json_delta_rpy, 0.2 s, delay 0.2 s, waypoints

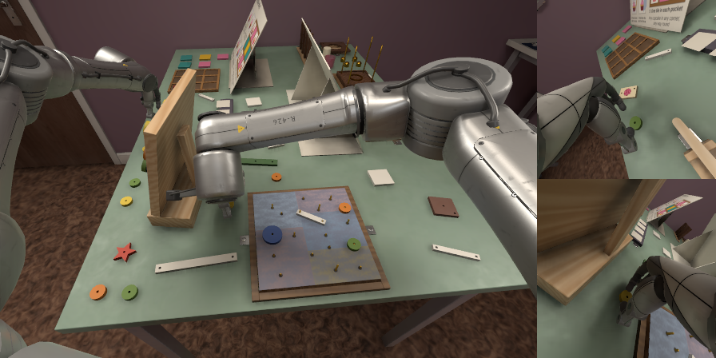R 496 202 16, 0 0 -100, 97 26 0, 11, tips 17 32 122, 18 72 123, 7 47 71, -11 44 64. L 820 573 31, 0 0 -100, -97 -26 0, 23, tips 15 -23 122, 17 -77 123, 7 -47 80, -11 -43 71. Base. Head 12 46. Camera 135 21 514, 68 15 -72, 21 -98 0

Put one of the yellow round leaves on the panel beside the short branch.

{"right": {"position": {"x": 12.3, "y": -41.2, "z": 49.0}, "rotation": {"roll": -0.2, "pitch": -0.2, "yaw": -0.7}, "grip": 0.08, "thumb": {"thumb_x": 0.0, "thumb_y": 2.0, "thumb_z": 0.0}, "index": {"index_x": 1.0, "index_y": -2.0, "index_z": 0.0}, "middle": {"middle_x": 0.0, "middle_y": 0.7, "middle_z": 1.1}, "ring": {"ring_x": 0.0, "ring_y": 0.4, "ring_z": 1.1}}, "left": {"position": {"x": -0.6, "y": -0.7, "z": 0.4}, "grip": 0.21, "thumb": {"thumb_x": 0.3, "thumb_y": 0.3, "thumb_z": 0.0}, "middle": {"middle_x": 0.0, "middle_y": 0.0, "middle_z": 0.1}, "ring": {"ring_x": 0.0, "ring_y": 0.0, "ring_z": -0.5}}}
